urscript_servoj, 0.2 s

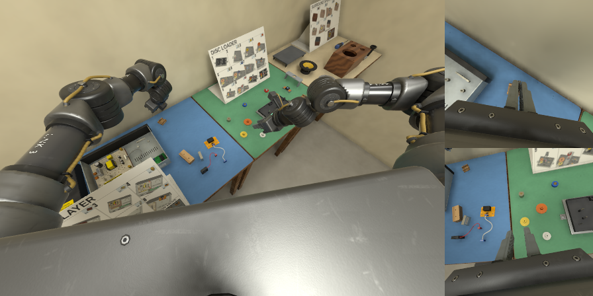R joints 79 56 -99 128 -45 -33 -69, 489 -233 175, 47 33 -82, 58 -82 0, 22. L joints 77 5 -96 38 -71 -37 -7, 724 248 115, 37 44 -82, 77 -63 1, 5. Torso joints 874. Base. Camera 114 -11 701, 47 -8 -88, -17 -99 0
servoj([1.3761, 0.9804, -1.7322, 2.2305, -0.7826, -0.5825, -1.2116]) # right
rq_move(203) # right
servoj([1.3492, 0.0848, -1.6833, 0.6610, -1.2350, -0.6421, -0.1250]) # left
rq_move(243) # left
set_torso([0.874])
set_base([0.000, 0.000, 0.0000])

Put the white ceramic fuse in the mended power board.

servoj([1.3767, 0.9795, -1.7322, 2.2299, -0.7836, -0.5823, -1.2106]) # right
servoj([1.3782, 0.0971, -1.6627, 0.6948, -1.2901, -0.6473, -0.0984]) # left
rq_move(255) # left
